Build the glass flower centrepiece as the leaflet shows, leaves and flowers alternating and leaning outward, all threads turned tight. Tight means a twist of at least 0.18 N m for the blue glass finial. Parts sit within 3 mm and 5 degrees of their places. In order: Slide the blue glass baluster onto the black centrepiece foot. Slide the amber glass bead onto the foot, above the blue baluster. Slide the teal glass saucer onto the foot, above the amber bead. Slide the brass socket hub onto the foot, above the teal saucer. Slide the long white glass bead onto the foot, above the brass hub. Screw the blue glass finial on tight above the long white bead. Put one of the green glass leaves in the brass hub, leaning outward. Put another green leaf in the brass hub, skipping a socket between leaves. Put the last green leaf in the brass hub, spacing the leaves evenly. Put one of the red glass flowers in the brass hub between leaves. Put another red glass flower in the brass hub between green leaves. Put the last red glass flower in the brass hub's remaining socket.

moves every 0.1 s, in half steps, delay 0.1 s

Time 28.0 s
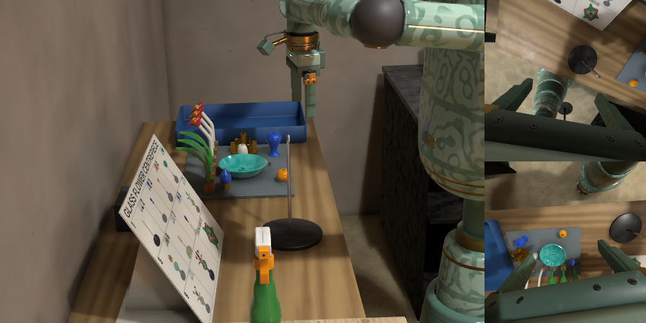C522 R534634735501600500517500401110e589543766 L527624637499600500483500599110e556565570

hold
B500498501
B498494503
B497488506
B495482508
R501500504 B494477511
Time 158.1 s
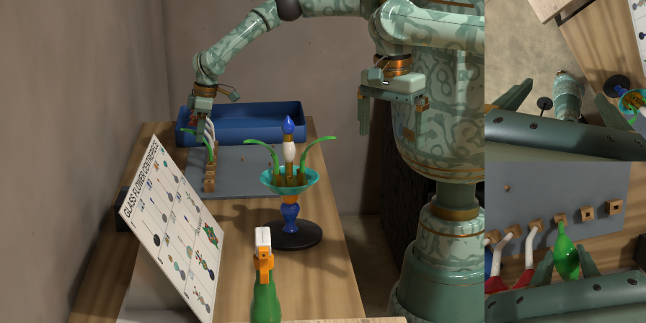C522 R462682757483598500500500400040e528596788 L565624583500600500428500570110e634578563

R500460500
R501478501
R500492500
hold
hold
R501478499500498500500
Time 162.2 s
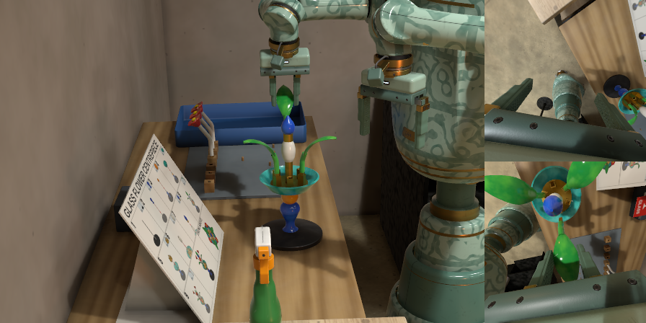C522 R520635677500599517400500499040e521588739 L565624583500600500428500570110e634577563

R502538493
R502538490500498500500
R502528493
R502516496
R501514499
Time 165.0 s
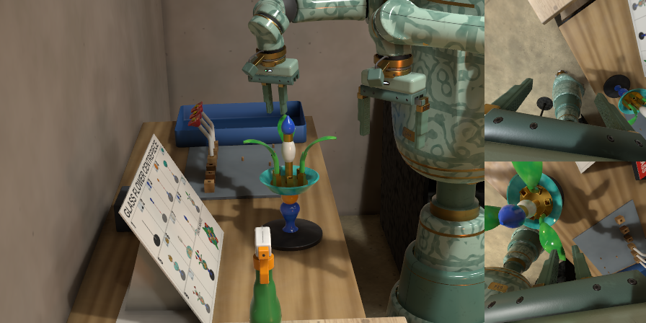C522 R514641684508599513413501549024e520591746 L565624583500600500428500570110e634578563

R466502571497594503500
R464504570498594504500
R464506570500594503500
R463506568500594503500
R463508568500594503500
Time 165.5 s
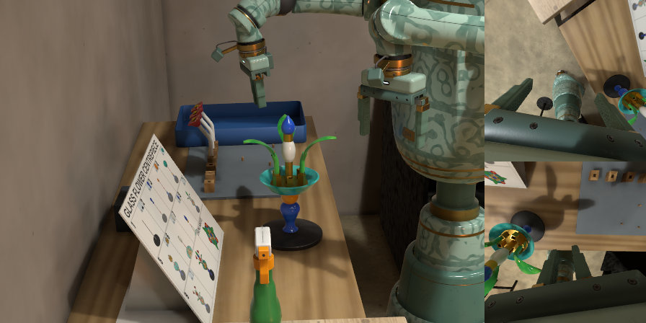C522 R504642703512599502482500598024e521588768 L565624583500600500428500570110e634578563

R463510568501594504500
R461512570501594504500
R463512571501592504500
R463514571503594503500
R463516568503594503500
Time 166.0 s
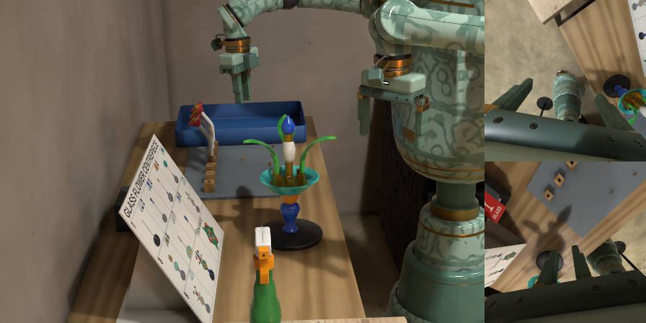C522 R494645721506600494564501577024e527587785 L565624583500600500428500570110e634578563

R463518568504594502500
R464518570504594502500
R463520571504594502500
R463520571504594502500
R464522570504594499500e511494514
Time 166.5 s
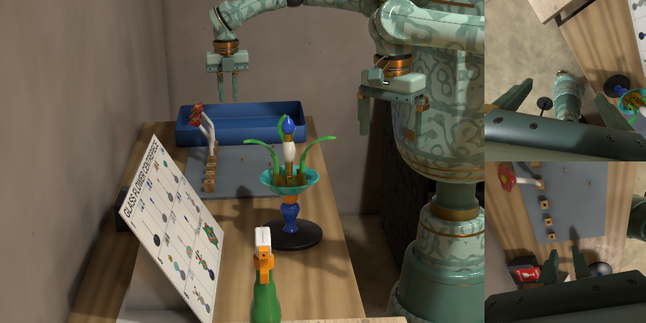C522 R484651740500600496600500500024e532587795 L565624583500600500428500570110e634578563

R464524570504594499500
R466526568504594499500
R468530568503594497500
R466528568503594497500
R466530568503592497500
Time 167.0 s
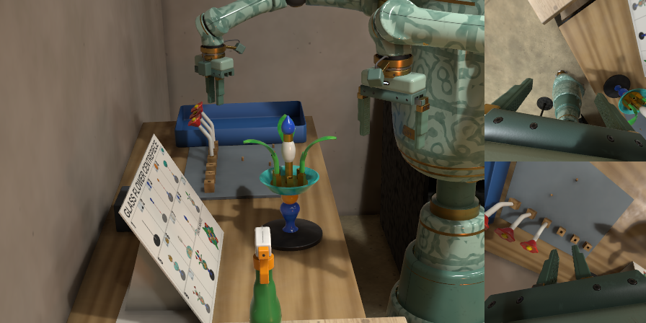C522 R474658758500600500564500423024e533587797 L565624583500600500428500570110e634577563

R469530566501590499500
R473530559500582497500
R482532539500556497500
R490532518500526500500
R497520506501508501500
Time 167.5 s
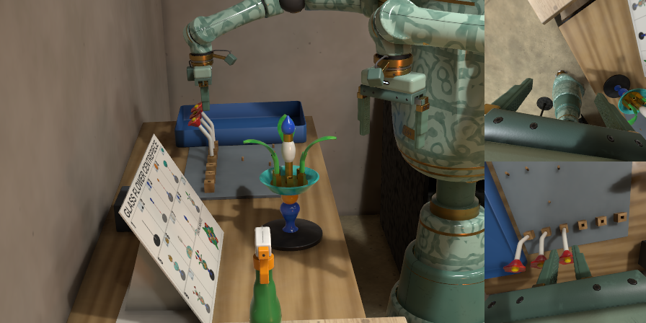C522 R467667772503600500502500400024e532591794 L565624583500600500428500570110e634577563

hold
hold
hold
R500512500500498500500
R499526499500496500500
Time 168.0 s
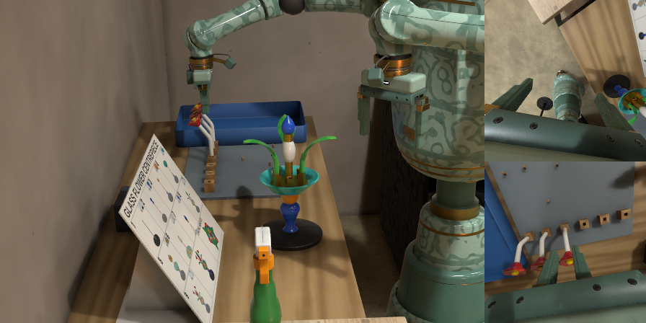C522 R467668772502600500500500400024e531592794 L565624583500600500428500570110e634577563

R499544499
R500558500
R503566500
R503566500
R503554500
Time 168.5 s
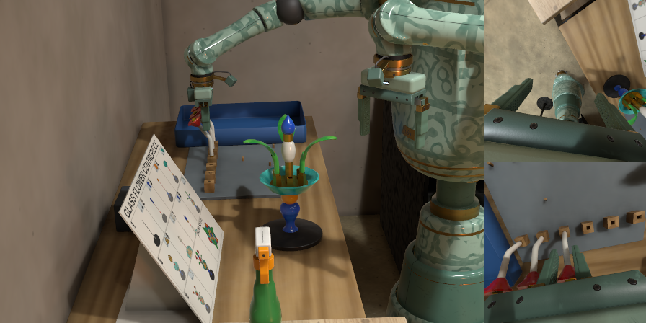C522 R467683772503600500502500400024e530599790 L565624583500600500428500570110e634577563

R501538501
R500518500
hold
hold
R501498501
R501498501500500500484
